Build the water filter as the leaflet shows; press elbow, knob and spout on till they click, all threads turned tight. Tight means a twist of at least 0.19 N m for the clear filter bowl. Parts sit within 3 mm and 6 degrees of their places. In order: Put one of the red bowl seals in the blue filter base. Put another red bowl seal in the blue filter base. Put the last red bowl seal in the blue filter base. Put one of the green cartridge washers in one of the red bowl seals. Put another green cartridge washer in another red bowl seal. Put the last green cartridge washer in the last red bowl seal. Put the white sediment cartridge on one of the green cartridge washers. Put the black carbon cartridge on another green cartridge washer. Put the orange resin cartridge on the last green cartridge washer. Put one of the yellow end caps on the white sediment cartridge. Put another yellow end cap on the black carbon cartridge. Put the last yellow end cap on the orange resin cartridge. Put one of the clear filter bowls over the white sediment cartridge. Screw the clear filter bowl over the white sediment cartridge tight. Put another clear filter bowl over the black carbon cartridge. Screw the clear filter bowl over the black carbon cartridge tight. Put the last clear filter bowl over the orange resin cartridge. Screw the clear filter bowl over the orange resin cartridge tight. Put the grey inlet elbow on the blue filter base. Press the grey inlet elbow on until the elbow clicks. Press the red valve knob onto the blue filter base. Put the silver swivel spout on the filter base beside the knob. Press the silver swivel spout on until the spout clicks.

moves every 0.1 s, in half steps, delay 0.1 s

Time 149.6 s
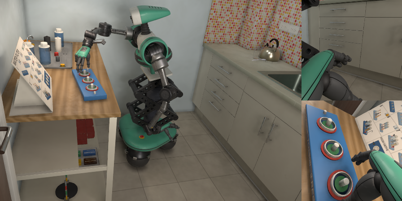C528 R409655629500600494472494404096t515488623i523605624m506605625r490540566l478539559e424616738 L580775642583555491459549423096t515512623i521394624m504394625r487393622l472396602e551685628

R487496519501502502500t500508501i500487501m500488500
R474492540502504503500t500512501i500485501m500488500e488488536
R454486569502506503500t500513501i500489500m500488500e482484561
R442480588505508504500i500496500m500495500e481486577
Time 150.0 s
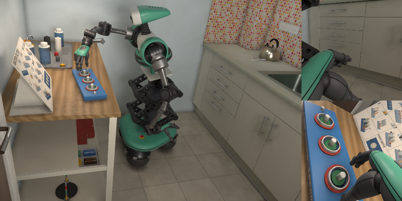C528 R406654634498600495471494405082t515496624i523591625m506595625r490540566l478539559e423615741 L580775642583555491459549423096t515512623i521394624m504394625r487393622l472396602e551685628

R434480599505508504500i500496500m500495500e482488579
R434478599506508506500t500503498m500496500
R434480599506508506500t500497500m500497500
R435478601506508506500t500504500i500496500m500494500r500500498l501500498
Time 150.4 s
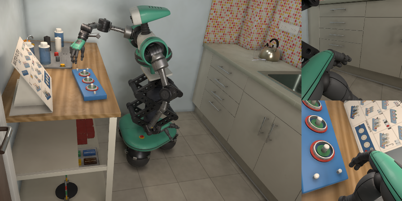C528 R395651651495600497466496406069t515504625i523587625m506589625r490540566l478539559e420612757 L579775642583555491459549423096t515512623i521394624m504394625r487393622l472396602e551685628

R435480601505508504500t500503500i501500500m500499500r500500501l501500500e500496573
R434478599505510504500t500503500i500499500m500499500r500501500e504492569
R436480598505510504500t500498499i500502500m500502500r500500501e508494567
R434480599506508506500t500500499m500501500l500500501e509496561
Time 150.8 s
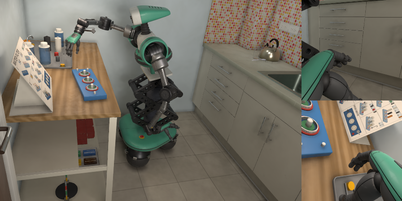C528 R380646674491600501460497408063t515507625i524585626m506585625r490541566l479539559e420612772 L580775642583555491459549423096t515512623i521394624m504394625r487393622l472396602e551685628

R434478599506508506500e511498556
R434478599506508506500t500502500e512496550
R436480598505510504500
R435480601506510506500
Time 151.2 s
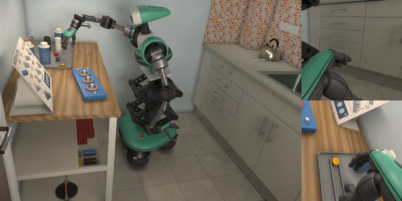C528 R367642694487599505455498411064t515507624i524586626m506586625r490540566l479539560e422611784 L580775642583554491460548422096t515512623i521394624m504394625r487393622l472396602e551685628

R434480599506510506500
R434480599506508506500
R436480598505508504500e510496526
R437480600505508504500e512496525
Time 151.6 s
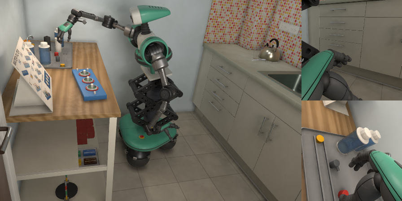C528 R356639711484598508450499413064t515508624i524586626m506586625r490540566l479539560e424612792 L579775642583555491460549422096t515512623i521394624m504394625r487393622l472396602e551685628

R435478601506510506500e507496517
R434478599504510507500e508496514
R434482599506510506500
R438486594506508506500
